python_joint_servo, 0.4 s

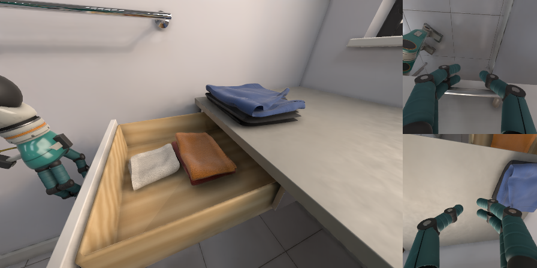R joints 103 76 -57 127 95 -96 32, 432 -193 1015, 23 -2 -97, 71 69 15, 24, tips 0 -21 145, 12 20 146, -12 20 146. L joints 71 96 -97 118 -102 32 77, 337 380 693, 8 -18 -98, 81 58 -4, 35, tips 0 26 146, 12 -25 147, -12 -25 147. Torso joints 426. Base. Head 14 32. Camera 189 23 981, 83 21 -52, 25 -97 0
right.servo_j([1.796, 1.324, -0.990, 2.213, 1.658, -1.675, 0.559])
right.gripper.move(0.024)
right.move_thumb(0.000, -0.021, 0.145)
right.move_index(0.012, 0.020, 0.146)
right.move_middle(-0.012, 0.020, 0.146)
left.servo_j([1.240, 1.680, -1.700, 2.063, -1.787, 0.554, 1.350])
left.gripper.move(0.035)
left.move_thumb(0.000, 0.026, 0.146)
left.move_index(0.012, -0.025, 0.147)
left.move_middle(-0.012, -0.025, 0.147)
torso.move(0.426)
base.move(0.000, 0.000, 0.000)
head.move(0.250, 0.550)

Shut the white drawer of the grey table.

right.servo_j([1.795, 1.326, -0.990, 2.212, 1.657, -1.674, 0.557])
right.move_index(0.012, 0.021, 0.146)
left.servo_j([1.264, 1.597, -1.655, 2.059, -1.847, 0.606, 1.478])
left.gripper.move(0.034)
head.move(0.252, 0.549)
